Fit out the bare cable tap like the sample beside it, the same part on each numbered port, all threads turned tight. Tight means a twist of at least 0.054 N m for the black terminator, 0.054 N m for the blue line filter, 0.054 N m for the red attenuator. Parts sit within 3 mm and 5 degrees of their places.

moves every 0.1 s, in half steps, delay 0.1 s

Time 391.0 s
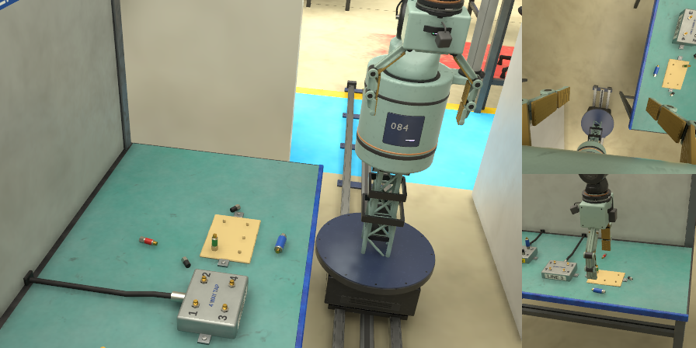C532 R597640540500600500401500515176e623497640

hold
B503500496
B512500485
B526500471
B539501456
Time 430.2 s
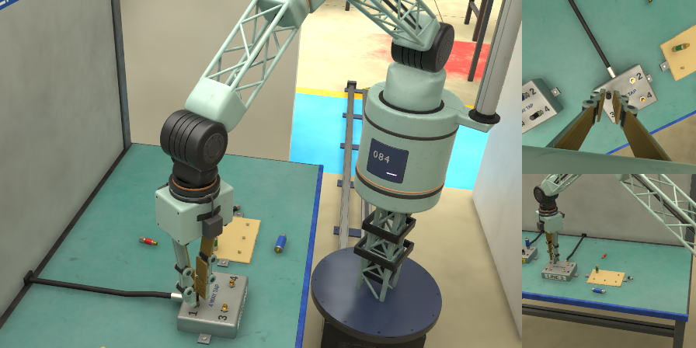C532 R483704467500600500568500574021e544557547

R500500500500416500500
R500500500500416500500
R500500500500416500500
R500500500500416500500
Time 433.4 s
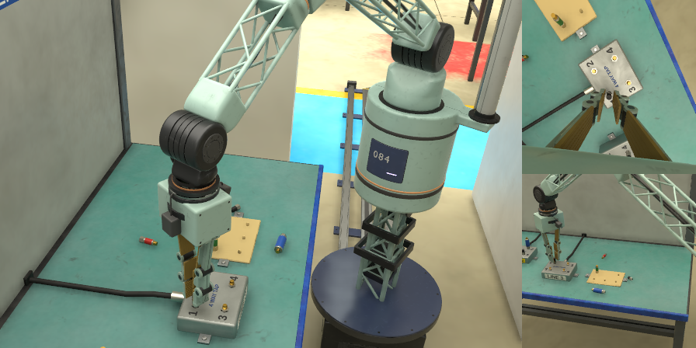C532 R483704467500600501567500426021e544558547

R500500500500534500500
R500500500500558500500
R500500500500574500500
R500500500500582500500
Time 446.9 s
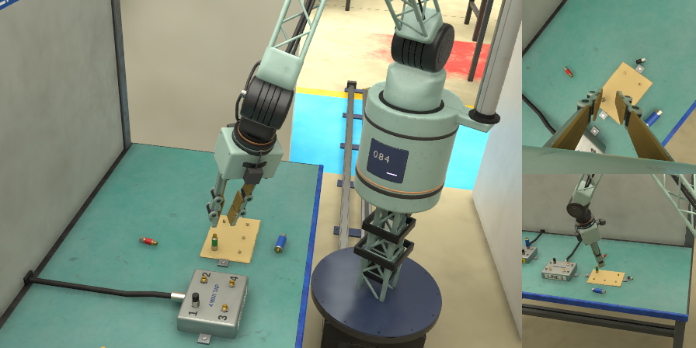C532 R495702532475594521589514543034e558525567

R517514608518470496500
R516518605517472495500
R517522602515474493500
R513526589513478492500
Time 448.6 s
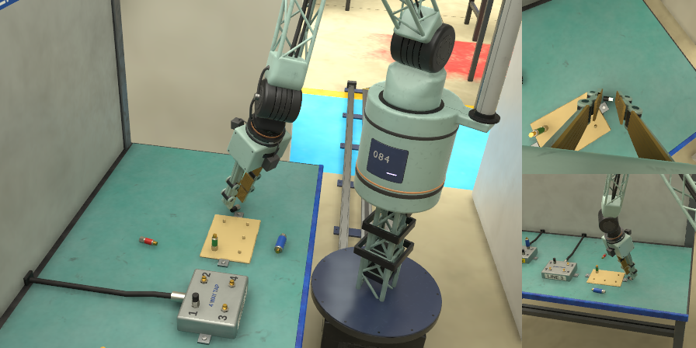C532 R500714564475593527573500569034e550526573

R500520500
R500512500
R500504500
hold
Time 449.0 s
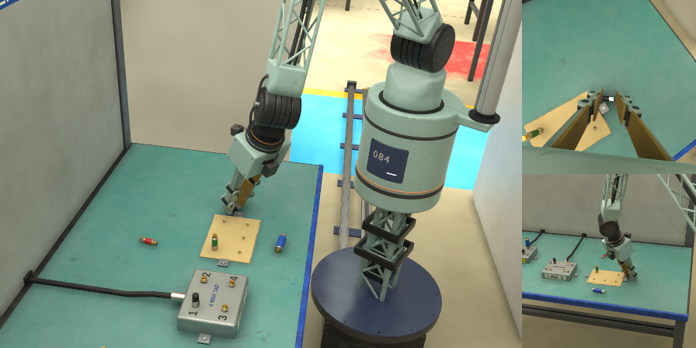C532 R500717564474593527573500569034e549528571

hold
R500500500
R500500500500500500466
hold
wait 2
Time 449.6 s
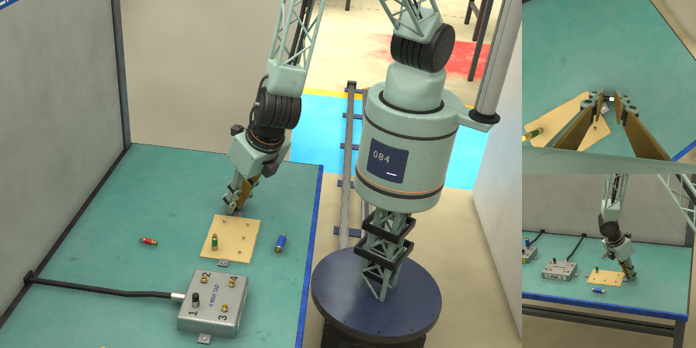C532 R500717564474593527573500569025e549528571

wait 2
R489484500499502502500
R474470501499506502500
R444470503500516500500
R422486504500522500500
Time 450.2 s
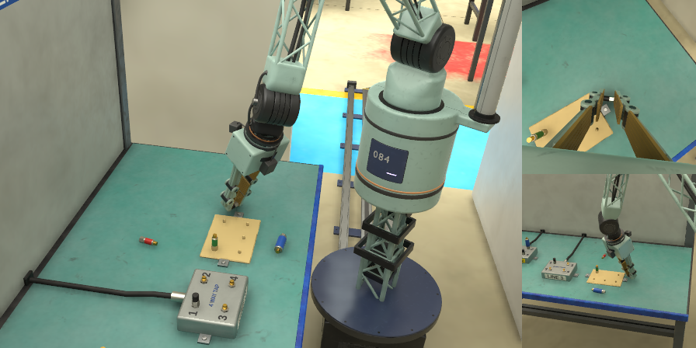C532 R496713564474593527574501567025e548526575

R428510504503518499500
R454522503502512501500
R478524501
R494516500
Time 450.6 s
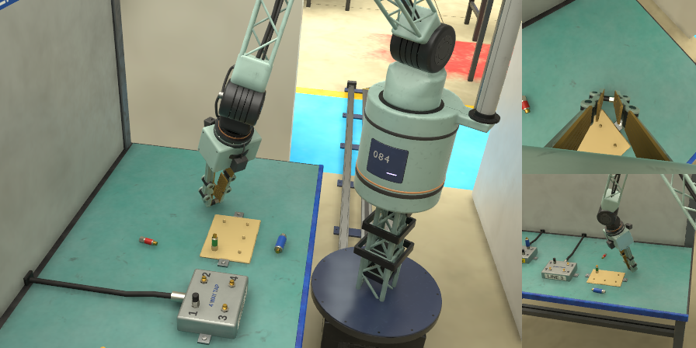C532 R484715565480593531582498557025e540532575

R501508498
R502506501
R500506500
hold
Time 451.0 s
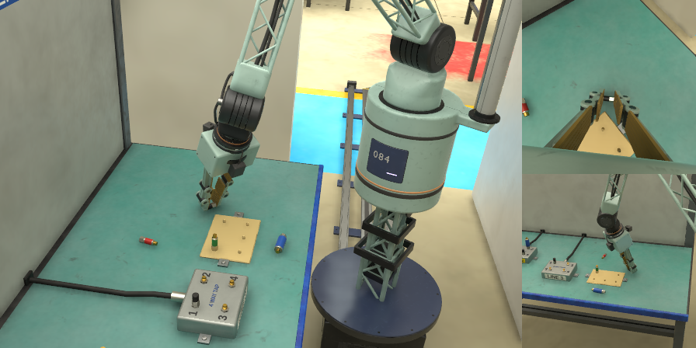C532 R484717565478593531582500557025e539533574

R500500500
hold
R500500500500500500513
R500500500
hold
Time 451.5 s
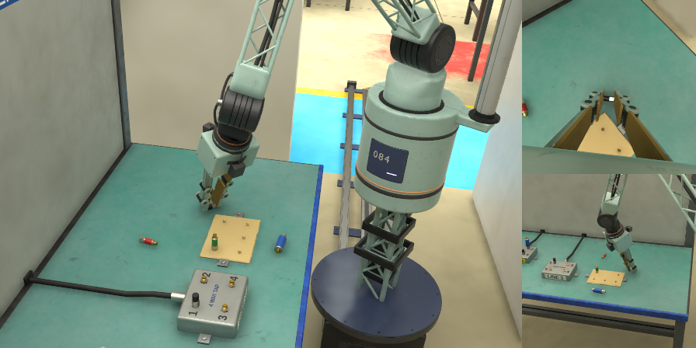C532 R484717565479593531582500557027e539533574

hold
hold
hold
R500484500501496498495
R500468500503492497500
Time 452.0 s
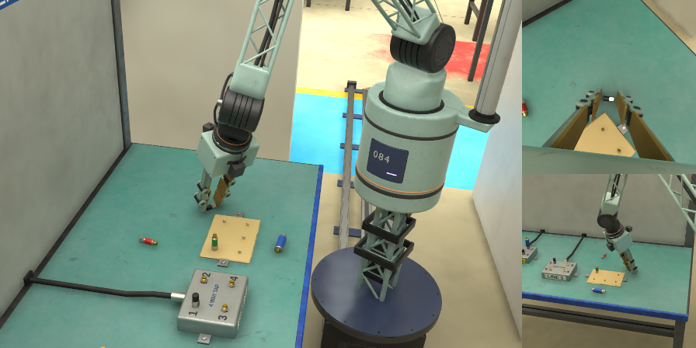C532 R484716565479593531581499558038e540532575

R501466498510484491500
R501478496516476484500
R499490496520472480500
R499492496520472480500
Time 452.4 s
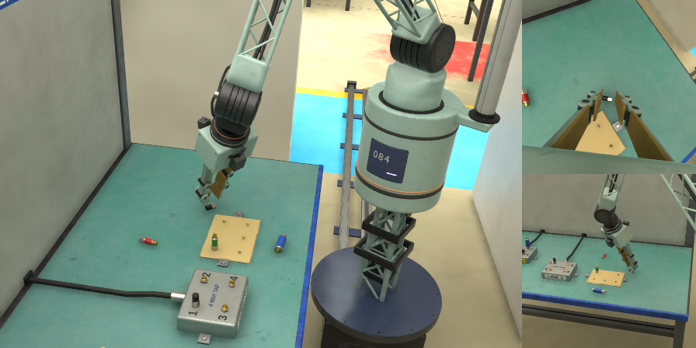C532 R484711565482591537571486569033e541531575

R499494496519472477500
R499496497518472474500
R498496499514474473500
R498498499512474472500
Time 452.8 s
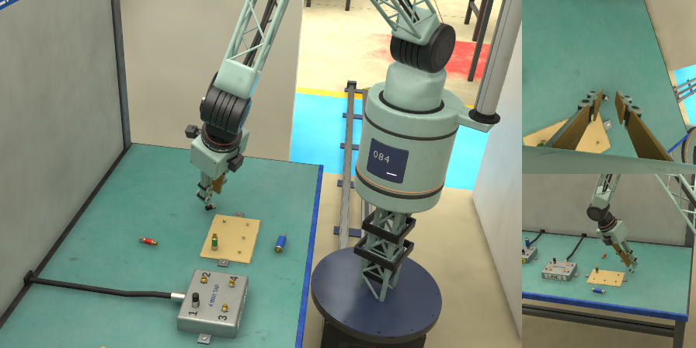C532 R484710564490589544551466579033e539536572

R499496497510476472500
R499498497511476470500
R496500499507478469500
R496500499505478468500
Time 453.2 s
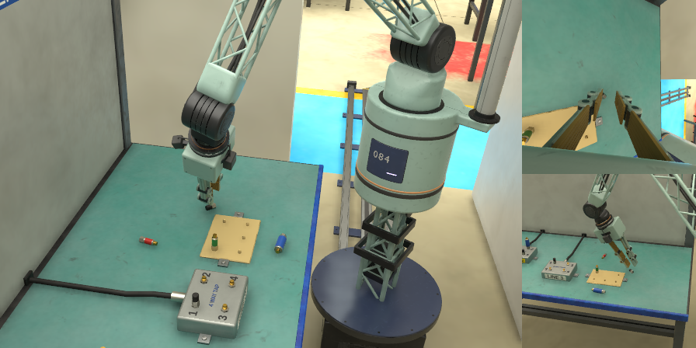C532 R483709563501587549528452583033e534541570

R498498499503478467500
R498500499501478466500
R498500499499480466500
R497500501497482465500
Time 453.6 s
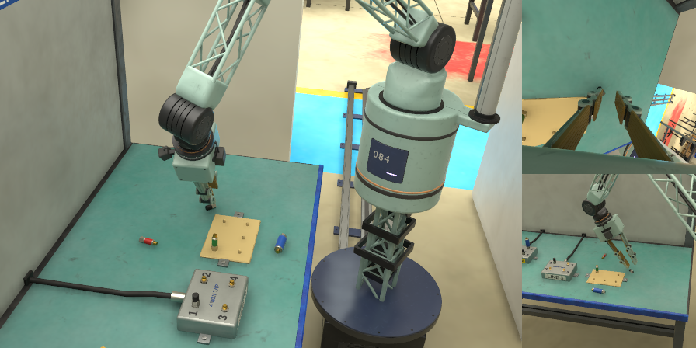C532 R483709563514585551503448585033e528547570

R498502499496482464500
R496500501493482466500
R496502501493482466500
R496502499491482467500
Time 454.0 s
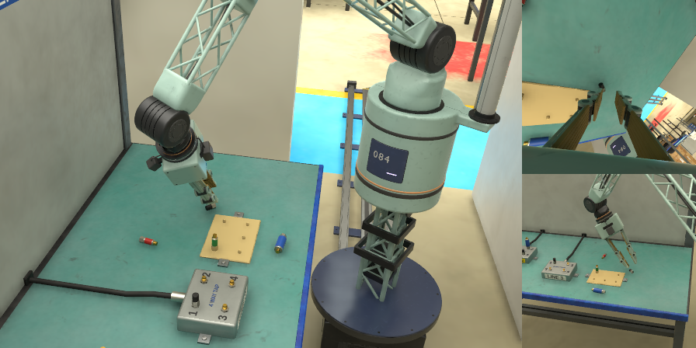C532 R482709563528582551478454586033e522554572

R497502501489484466500
R499502502487484466500
R497504501485486465500
R497504501484486467500
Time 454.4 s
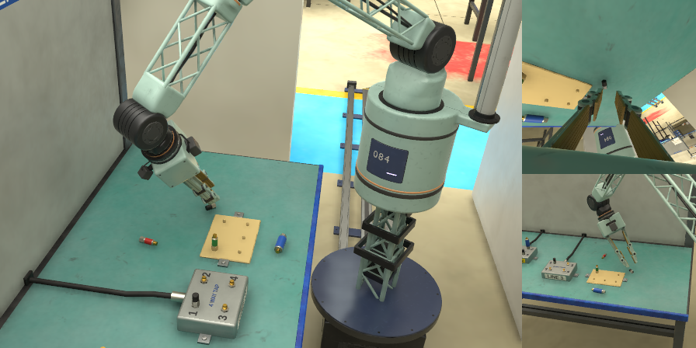C532 R482709563541578547458470586033e515561574

R495506502482486466500
R497504501482486468500
R497508501482490472500
R499506502486492478500
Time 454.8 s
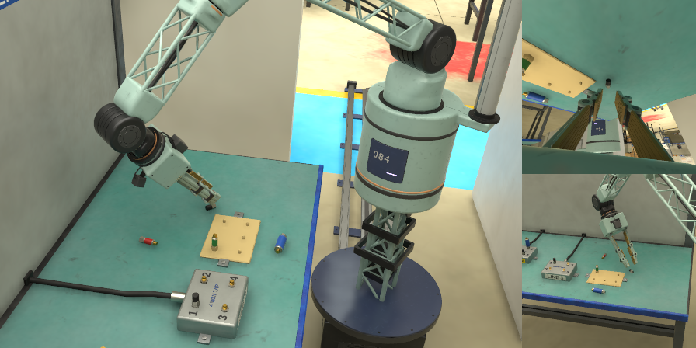C532 R481710563552574543446489584033e510566576

R502506501491494484500
R500506500495496490500
hold
hold
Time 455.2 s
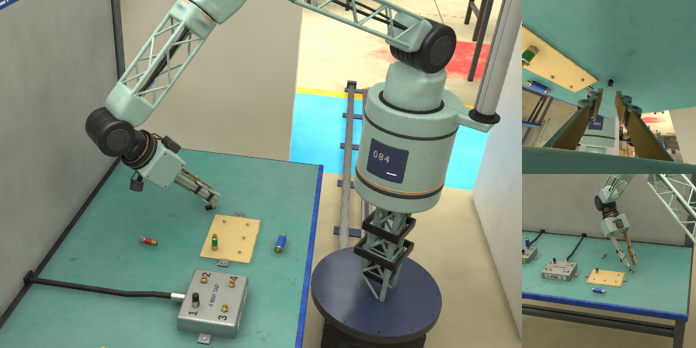C532 R481711564558571541442500582033e505572578

R500500500
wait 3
R500510500
R500520500
R500528500
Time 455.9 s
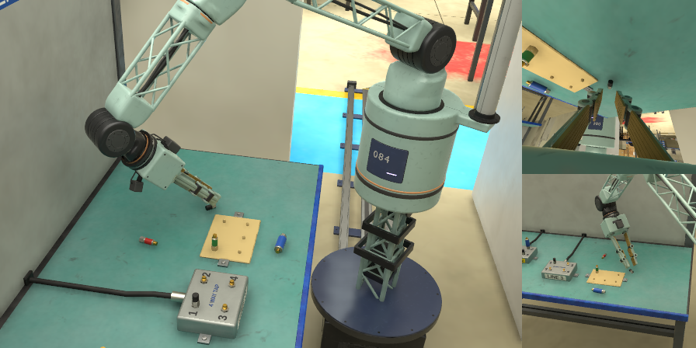C532 R481712564558571541443499582033e505573577

R500528500
R500520500
R498512499
hold
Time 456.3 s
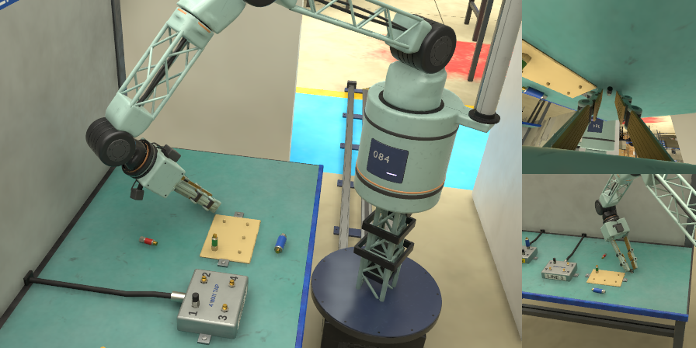C532 R481717564558570541443499582033e504577576

R500502500
hold
hold
R500500500498500499467
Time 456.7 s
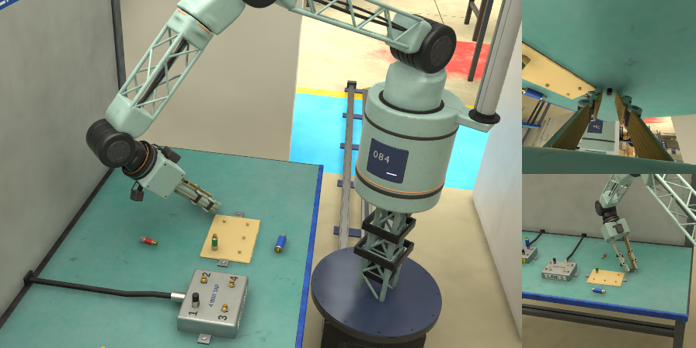C532 R481717564558571541443499582033e504577576

hold
R500500500500500500500
hold
hold
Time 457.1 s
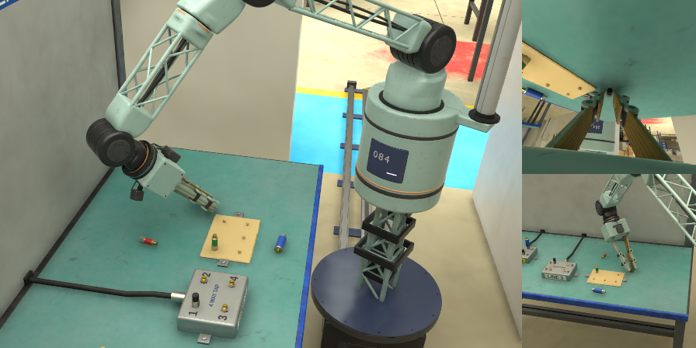C532 R481717563558571541443500582013e504576577

hold
hold
hold
R501478496496498501500
R501456490490496499500
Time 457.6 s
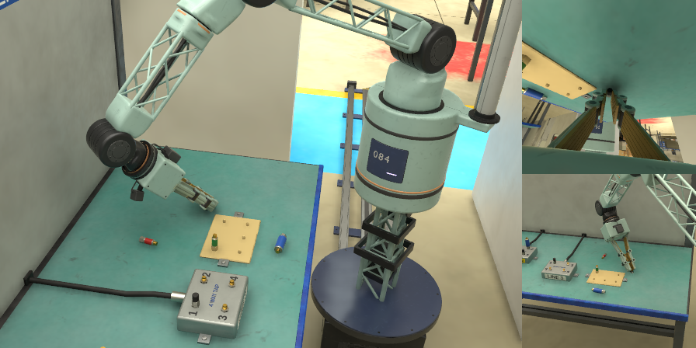C532 R481716563558571541442501582012e504575577

R504442478480492497500
R508448467470488494500
R508458460465486490500
R508468458465484492500
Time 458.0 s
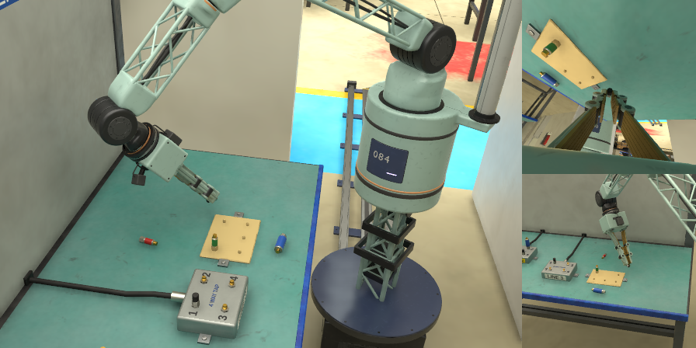C532 R482706557557576532436517575012e509564580

R506474458465484492500
R508478458465484492500
R506480458465484492500
R508484458464484494500
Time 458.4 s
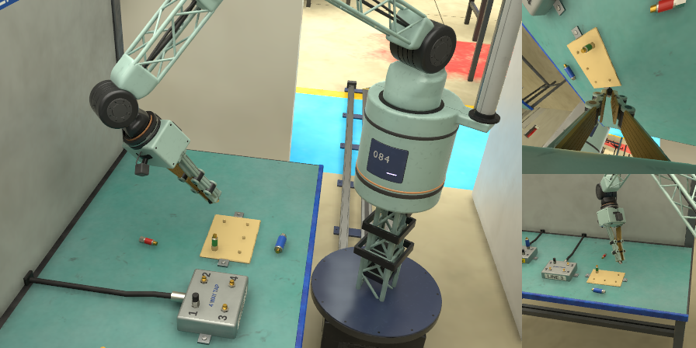C532 R484701550558579522429535561012e511560581

R509486457463482496500
R509488457463482496500
R509486457463482496500
R507488456465482496500
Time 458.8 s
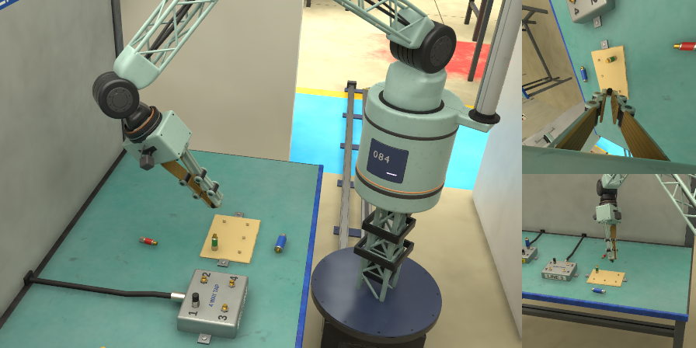C532 R486698539559581509423552537012e513555583

R507490456465482498500
R509494457464482500500
R509494457464482500500
R509494457464482500500
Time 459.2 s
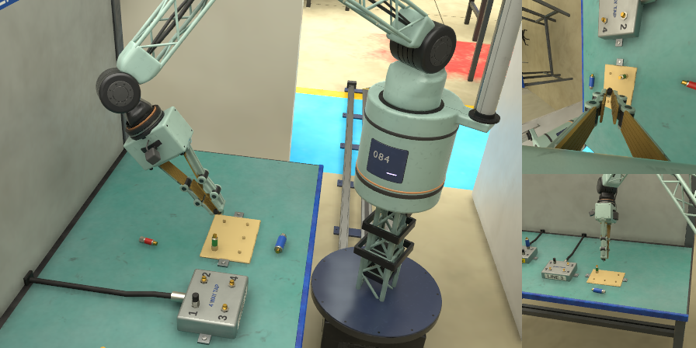C532 R488696530559581497420559512012e514553583

R508494454463482502500
R510494455465482503500
R510496455464482504500
R508498452464482504500
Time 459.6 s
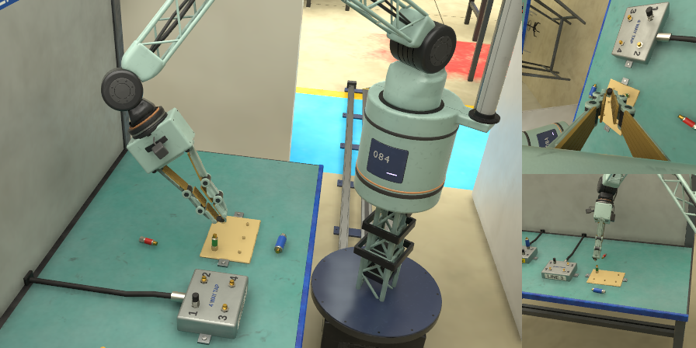C532 R489695522559580487419558489012e515552583

R508498452464482506500
R508500452466482507500
R510500453466482507500
R509502450465482509500
